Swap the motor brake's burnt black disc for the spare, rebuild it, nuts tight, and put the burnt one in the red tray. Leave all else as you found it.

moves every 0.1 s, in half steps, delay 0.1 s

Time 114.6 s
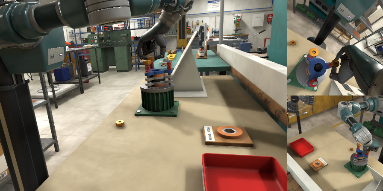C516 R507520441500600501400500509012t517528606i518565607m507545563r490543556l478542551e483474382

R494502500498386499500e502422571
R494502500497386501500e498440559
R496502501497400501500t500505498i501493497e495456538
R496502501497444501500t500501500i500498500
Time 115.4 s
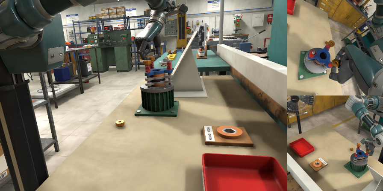C516 R506520441500600500418500442014t517526606i518567608m507545563r490543556l478542551e482461391

R499500502500614500500t499496500i499504500m500499503r500499502l500499501
R499498502500614500500t500497500i499504500m500499507r500497503l500500503e482500438
R501500503500614500500m500498507r500498506l500499503
R501498503500614500500m500500506r500499504l501498506e470520411
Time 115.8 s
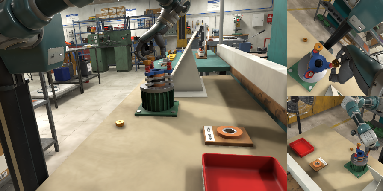C516 R506521441500600500402500518020t517522606i517571608m507544568r490541558l478541553e479461379

R501498503502614501500m500500505r500500503e463532400
R500498500502614501500r500500502l500500503
R500498500501614498500r500500502l500500502e441486415
R500498500501614498500r500500502
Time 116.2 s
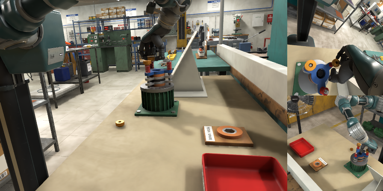C516 R507521440500600499445500583020t517522606i517572608m507543573r490540563l478540558e470463361

R500496500501614498500r500500502e435450445
R498496499503610499500r500500502e437430469
R497496501503602499500m500500501
R497496501501582498500e453406524
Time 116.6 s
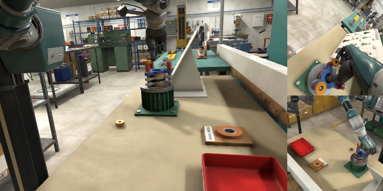C516 R507521440500600500520501598020t517522606i517572608m507543574r490540565l478539559e457449354

R499496504501564498500
R499498502501554498500
R498498499501550498500
R496496499498548499500e475426572
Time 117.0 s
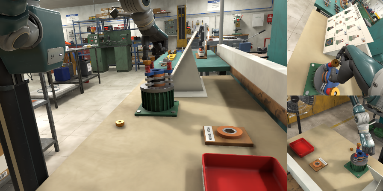C516 R507521440500600501561500579020t517522606i517572608m507543575r490540566l478539559e450429366

R496498501498546499500e486458546
R497500501500544500500e494478528
R499500502500542500500e499488521
R499498504500542500500e505498510
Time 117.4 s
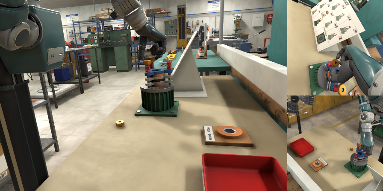C516 R507521439500600500583500556020t517522606i517572608m507543575r490540566l478539559e448423374

R497500503500550500500e516512497
R497500503500572500500e534530493
R497500503500594500500e556544505
R497498503498608499500e561534537
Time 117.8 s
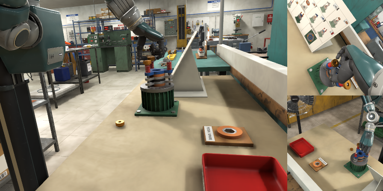C516 R507521439499600500599501516020t517522606i517572608m507543575r490540566l478539559e454428373

R496498505498612499500
R494500506498614499500
R494500506498614499500t500503500i500497500e557532571
R492502504499614502500t500505500i500495500e566558547
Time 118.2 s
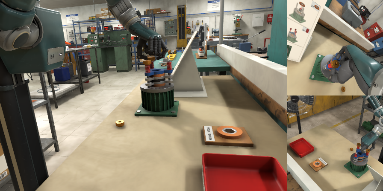C516 R506520440501600500580500440020t517522606i517571608m507543575r490540566l478539559e464431389

R494504500499602502500
R495502502499564502500i500496500
Rt500501499i500497499m500500499
Rt501511496i502488494m500500497r500500498l501500498
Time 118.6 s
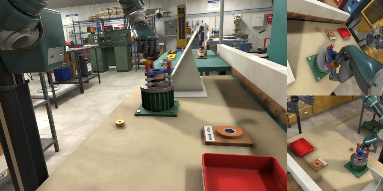C516 R506520440501600500534500406013t517526606i517566608m507543575r490540566l478539559e470437395

Rt503522490i505479487r500500497
Rt503526487i505476484m500500497r500500497l501500497
Rt503523488i505478486m500500497r500500497
R499500502500472500500t503522489i505478487m500500497r500500497l500500498
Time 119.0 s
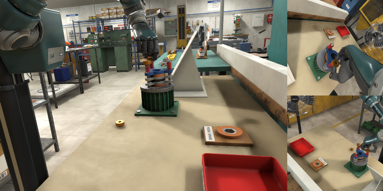C516 R506521440500600500534500406011t517528606i518565607m507543571r490540563l479539557e470437395

R500500500500430500500t502519491i504480489m500500497r500500497l500500498
R503500499500398500500t501517492i504482491m500500497r500500497l500501498
R503500499500388500500t500514493i503484492m500500497r500501497l501501498e469504408
R504502501500386500500t501512495i500487494m500500497l500501498
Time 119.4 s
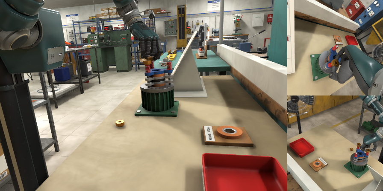C516 R506520439500600500576500435010t516528606i524564608m507543567r490540559l479540554e466437381

R503502503500386500500t503509496i496490495m500500497r500501498l500501498e462528391
R502500501502388501500t502507497i499492496m500501498
R502502501502390501500t501505498i499494497r500501499l500501499e461546399
R501502503501398498500t499502498i500496498m500501499
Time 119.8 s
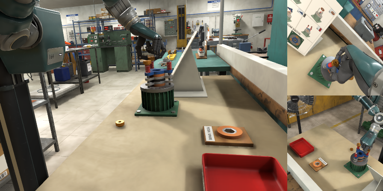C516 R506520439499600500599501510011t519528606i518564608m507544564r490541557l479541552e459444360

R501502503501412498500t499502499i501497499m500501500r499502500
R501502503503420499500m500500501
R501502503502424501500t499503499i501494498e494554462
R501502504502426501500t499505498i501493497e510582465
